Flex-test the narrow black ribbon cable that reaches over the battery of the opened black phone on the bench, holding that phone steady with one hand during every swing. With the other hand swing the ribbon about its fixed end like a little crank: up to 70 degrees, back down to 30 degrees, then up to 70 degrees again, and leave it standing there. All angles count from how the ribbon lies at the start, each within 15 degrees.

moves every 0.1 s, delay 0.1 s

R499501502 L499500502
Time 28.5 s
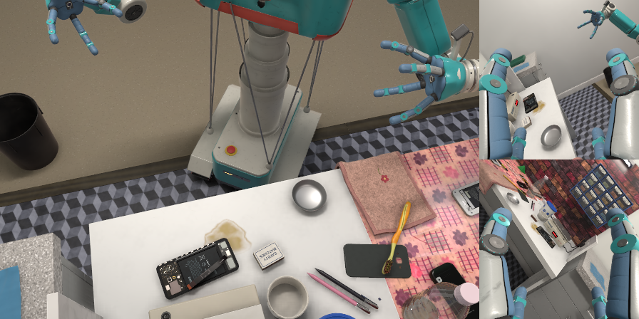C560 R420647416562506422422491437126t500427623i572500623m500572623r428500623e416699497 L570645375400507496494461592126t500573623i573500623m500427623r427500623e625692428

Rt500506503i497500501m500497501r503500501
R499501501t500526508i483500506m500483506r517500506
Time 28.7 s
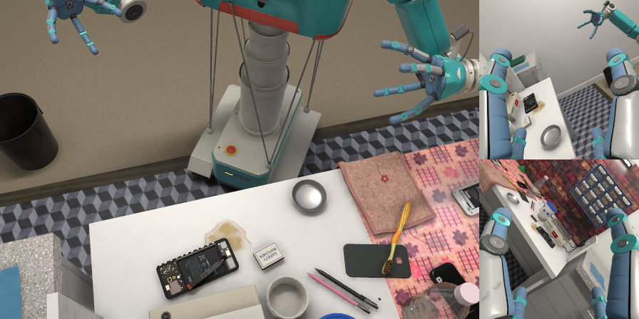C560 R420648416562507422422491437126t500429624i572500623m500572623r428500623e416699497 L570645375400507496494461592126t500573623i573500623m500427623r427500623e625692429

Rt500553507i465500509m500465509r535500509
Rt500572494i455500506m500455506r545500506
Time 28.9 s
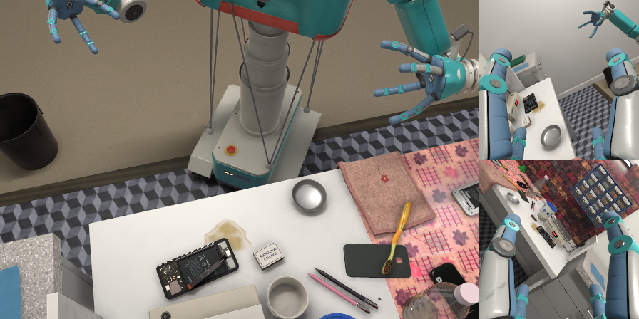C560 R420648416562507422422491437091t500454631i558500629m500558629r442500629e416699497 L570645375400507496494461592126t500573623i573500623m500427623r427500623e625692429

Rt500569480i460500502m500460502r540500502
hold
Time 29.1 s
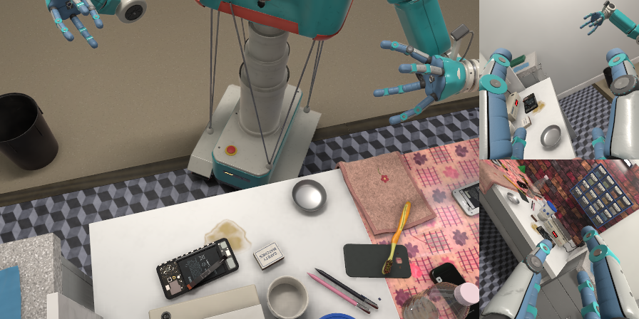C560 R420648416562507422423491437002t500511619i526500632m500526632r474500632e416699497 L570645375400507496494461592126t500573623i573500623m500427623r427500623e625692428

hold
hold
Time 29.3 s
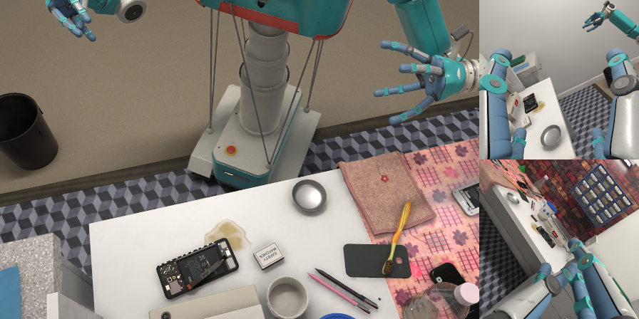C560 R420647416562507422423491437000t500518615i520500631m500524632r480500631e416699497 L570645375400507496494461592126t500573623i573500623m500427623r427500623e625692428

R499500501m500495499 L499500501t500499500i499500500m500501500r501500500
R501500497501501499500t500504497 L496500498500499499500t500495500i495500500m500505500r505500500
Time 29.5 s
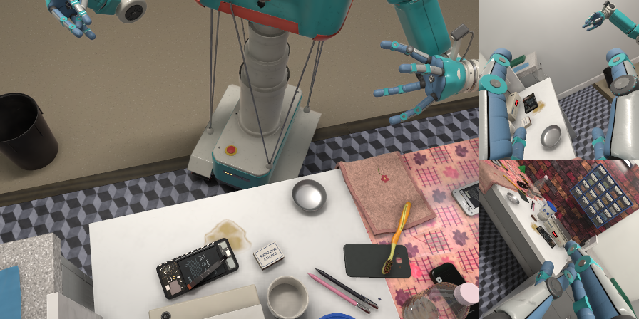C560 R420647416562507422423491437000t500518615i518500631m500524632r482500631e416699497 L570645375400507496494461592126t500572623i572500623m500428623r428500623e625692428

R503500491502501497500 L491500493500498498500t500491500i491500500m500509500r509500500
R505500482504502495500 L484501486501496497500t500491501i494500501m500506501r506500501
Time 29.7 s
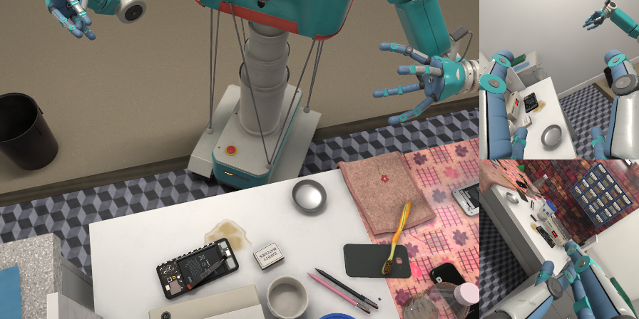C560 R421647413562507421422495438000t500518615i518500631m500524632r482500631e416699495 L567645372401509494491461592118t500566623i566500624m500434624r434500624e625691427

R507499474506504494500m500496499 L478503480501494496500t500493502i489500503m500511503r511500503
R511498465508505492500 L470503475501492495500t500501500i498500500m500502500r502500500
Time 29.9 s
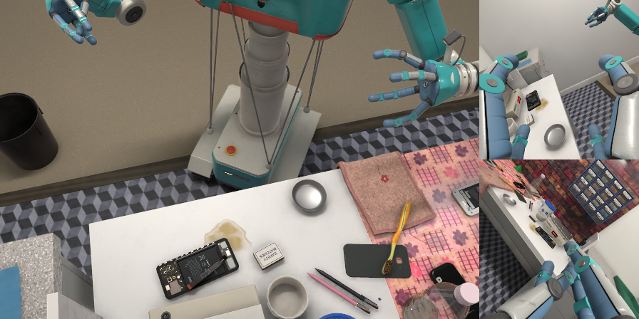C560 R422647408560507420420500440000t500518615i518500631m500524632r482500631e416698492 L563646368401511491487461591112t500562624i563500624m500437624r437500624e624691424

R513498458509506489500m500497499 L463503471502491493500t500495499i492500499m500508499r508500499
R515499454510507488500m500495499e512495460 L457503470502489492500t500493498i494500498m500506498r506500498
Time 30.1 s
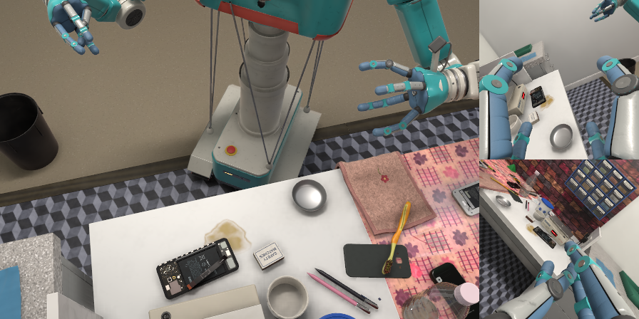C560 R425646398557508418418511444000t500518615i518500631m500524631r482500631e416697486 L556647362402516485480460589108t500562624i560500624m500440624r440500624e622689418

R516499452511507488500e515493458 L455504470502488492500t500491499i492500499m500508499r508500499
R516499452511508487500m500494499e516490458 L455504470503488491500t500492499i490500499m500510499r510500499e483491469
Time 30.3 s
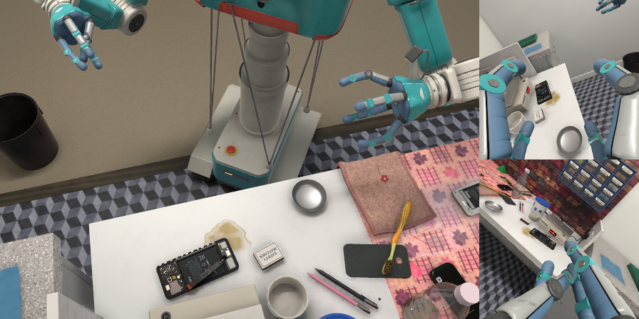C560 R429645385553510416417526451000t500518615i518500631m500524631r482500631e419696477 L544648353406524475467461586094t500554623i553500623m500447623r447500623e620687412

R516500452511508487500e517489459 L455503468503487491500t500493500i489500500m500511500r511500500e479489467
R516501453512507488500t500503497m500495499e518487459 L456503467503487491500t500493500i488500500m500512500r512500500e476488467
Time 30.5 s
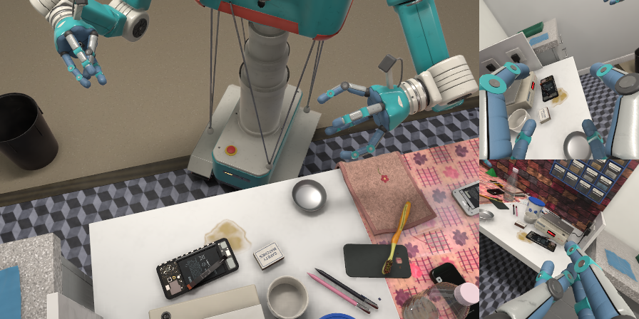C560 R432645374549512414418538458000t500518615i518500631m500523631r482500631e422694470 L534649346411531467457462581083t500550623i546500623m500454623r454500623e615685404

R516500453512507488500 L457504466503487491500t500493500i488500500m500512500r512500500e473487468
R517501453511508487500 L457504465503486490500t500493500i488500500m500512500r512500500e468485469
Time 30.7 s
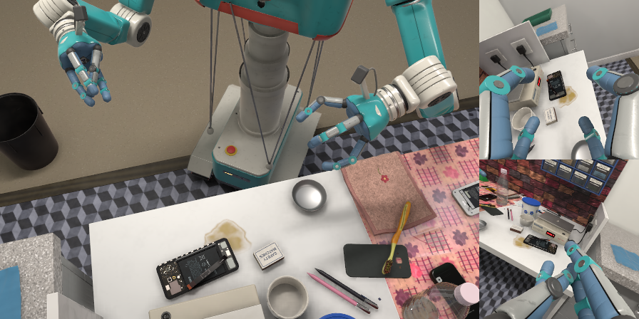C560 R435645366547515413419547464000t500518615i518500631m500523631r482500631e425691462 L527650340415536461449463578074t500546623i541500623m500459623r459500623e608681396

R517502454511508487500t500504496 L457503465503486490500t500493500i488500500m500512500r512500500e464483470
R517502455511507488500 L457503466503486490500t500489500i488500500m500512500r512500500e461481472
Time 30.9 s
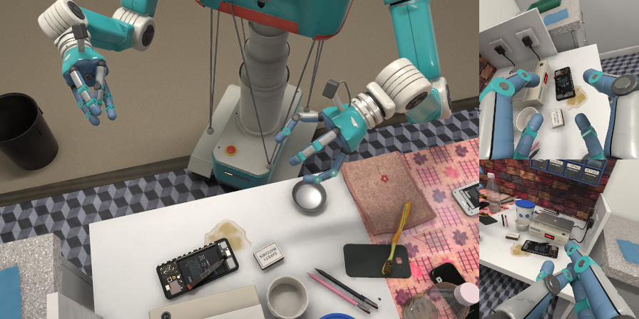C560 R439646355544517412423557473000t500518615i518500631m500523631r482500631e430688455 L518651332422543454439466571063t500542623i534500623m500466623r466500623e599677389

R517502455511507488500 L457503466503485489500t500488500i495500500m500505500r505500500e459479474
R518503456511508488500t500504496 L458502466504484489500t500488500i495500500m500505500r505500500e456476477
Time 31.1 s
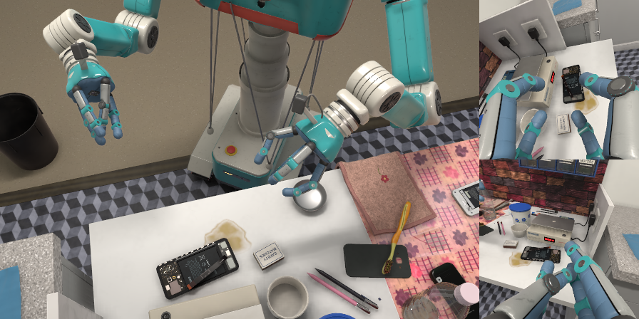C560 R442646345541521411427566482000t500518614i518500631m500523631r482500631e434683448 L509652324432550447429470563050t500534623i529500623m500471623r471500623e589672383

R518503456511508487500 L459501467504484489500t500496499i491500498m500509498r509500498e454473481
R518503457511508487500 L459501470504485489500t500488496i477500491m500523491r523500491e459465482
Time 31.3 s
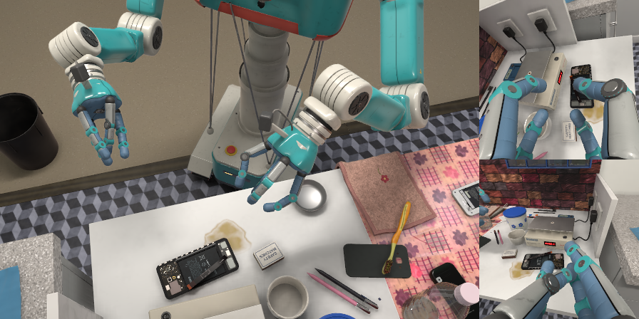C560 R446647335538524411433574492000t500518614i518500631m500523631r482500631e438677441 L501652316443556440419474553041t500529623i526500623m500474623r474500623e578666379

R518503459511507488500 L460500471504485489500t500498500i497500499m500503499r503500499e465455482
R519503460511507488500 L463499473503485490500t500490497i490500495m500510495r510500495e465449485
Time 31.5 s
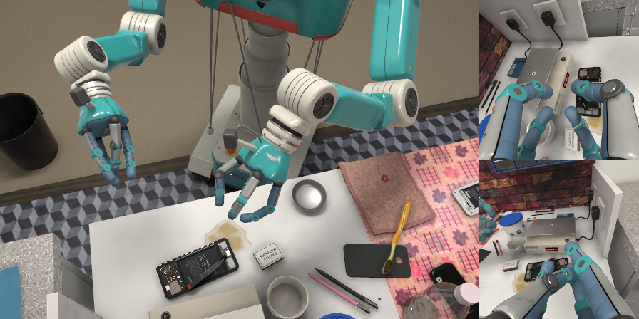C560 R451647325536528411441581501000t500518614i518500631m500523631r482500631e441671435 L492652310455562436412480543025t500524621i514500619m500486619r486500619e569656375

R517503463510507489500 L466498476503486490500t500502502i511500504m500489504r489500504e461449492
R515503470508506491500 L471497481503488491500e461454499
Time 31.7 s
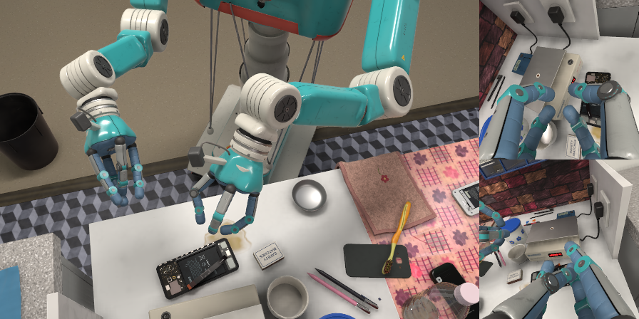C560 R455648314534533412450586512000t500518614i518500631m500523631r482500631e444662430 L484652303469567433406488531027t500523622i518500621m500482621r482500621e559644373

R511503476507505492500 L476497486503490493500e464462505
R508501485505504494500 L484498492502493496500e475473505
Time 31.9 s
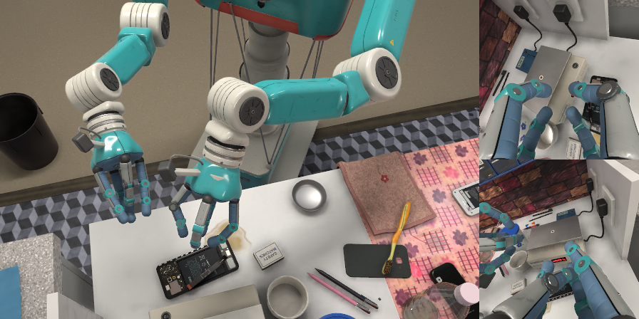C560 R458649309533535413455588518000t500518614i518500631m500523631r482500631e446655427 L479651300477570432403492524036t500525623i524500623m500476623r476500623e550635375

R505500492503503497500t500503497m500496499 L490498496501496497500
R503501498t500504496 L495499498
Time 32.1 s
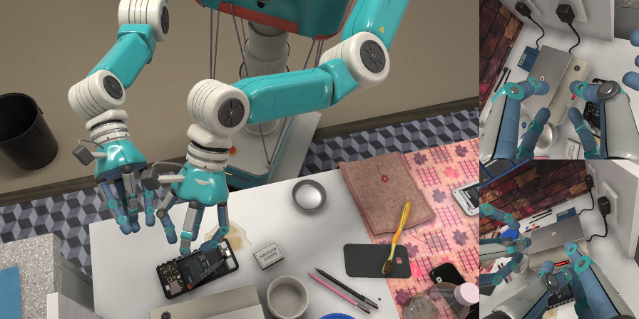C560 R459649307532536413457588520000t500518614i518500631m500523631r482500631e446651425 L478651299480571432403494522037t500525623i525500623m500475623r475500623e545630376

R500499501500500499500t500503497 Li501500500m500499500r499500500
Rt500504496m500495499
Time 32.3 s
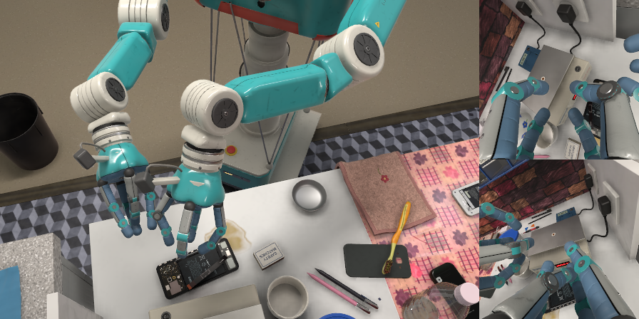C560 R459649307533536413458588520000t500518614i518500631m500523631r482500631e446650425 L478651299480571432403494522037t500526623i525500623m500475623r475500623e544629377

L500500502
hold
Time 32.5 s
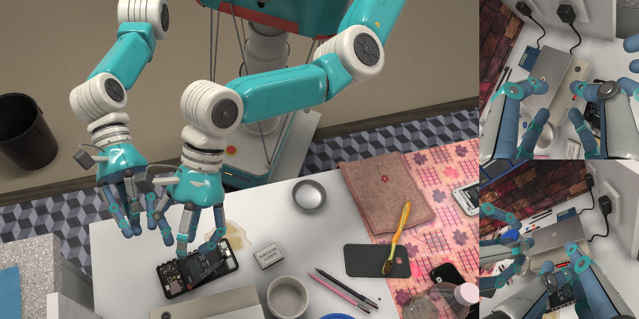C560 R459649307533536413458588520000t500518614i518500631m500522631r482500631e446650425 L478651299480571432403494522038t500526623i526500623m500474623r475500623e544630377

hold
hold
